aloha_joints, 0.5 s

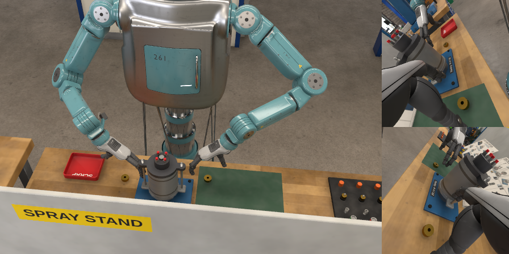R joints 19 35 -32 107 59 -69 -37, 386 -145 76, -1 0 -100, 32 95 0, 96, tips 15 -36 106, 21 130 107, 4 131 108. L joints 36 55 -65 115 63 -45 -19, 351 157 76, 0 0 -100, -36 93 0, 96, tips 15 12 123, 24 -106 124, 7 -106 125. Torso joints 393. Base. Camera 1250 199 1190, -70 -8 -71, -12 99 1
[0.625, 0.961, -1.137, 2.004, 1.099, -0.778, -0.328, 1.00, 0.015, 0.012, 0.123, 0.024, -0.106, 0.124, 0.007, -0.106, 0.125, 0.323, 0.606, -0.565, 1.864, 1.034, -1.199, -0.651, 1.00, 0.015, -0.036, 0.106, 0.021, 0.130, 0.107, 0.004, 0.131, 0.108, 0.393, 0.000, 0.000, 0.000]

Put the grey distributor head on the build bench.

[0.654, 1.023, -1.037, 2.207, 0.991, -0.915, 0.007, 0.71, 0.015, -0.006, 0.124, 0.023, -0.090, 0.126, 0.007, -0.091, 0.125, 0.362, 0.569, -0.473, 1.756, 1.171, -1.275, -0.432, 1.00, 0.015, -0.022, 0.118, 0.021, 0.116, 0.118, 0.004, 0.116, 0.120, 0.393, 0.000, 0.000, 0.000]
